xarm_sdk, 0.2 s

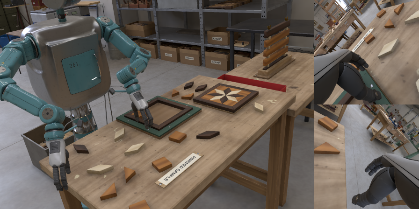R 615 -443 67, 0 0 -100, 76 -65 0, 69, tips 15 5 124, 21 89 125, 4 89 125. L 567 -25 65, 0 0 -100, -98 21 0, 69, tips 15 -5 124, 21 -89 125, 4 -89 125. Base. Camera 1426 -761 687, -64 63 -43, 73 67 -12
right.set_servo_cartesian([615.0, -442.7, 66.7, 179.9, 0.2, 49.4])
right.set_gripper_position(613)
right.move_thumb(14.9, 4.7, 124.4)
right.move_index(20.7, 89.0, 125.0)
right.move_middle(4.2, 88.8, 125.1)
left.set_servo_cartesian([566.6, -25.1, 65.3, -179.9, 0.1, -102.3])
left.set_gripper_position(612)
left.move_thumb(15.1, -4.5, 124.4)
left.move_index(20.7, -88.6, 125.4)
left.move_middle(4.5, -88.6, 125.1)
base.move(0.0, 0.0, 0.0)

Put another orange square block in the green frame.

right.set_servo_cartesian([617.0, -444.2, 64.3, 180.2, 0.3, 49.4])
right.set_gripper_position(608)
right.move_thumb(14.8, 4.8, 124.5)
right.move_index(20.7, 88.9, 125.1)
right.move_middle(4.2, 88.3, 125.1)
left.set_servo_cartesian([568.7, -26.3, 63.5, -180.1, 0.2, -102.3])
left.set_gripper_position(609)
left.move_thumb(15.5, -4.9, 124.3)
left.move_index(20.7, -88.8, 125.3)
left.move_middle(4.5, -88.8, 125.1)
base.move(30.3, -25.0, 3.3)
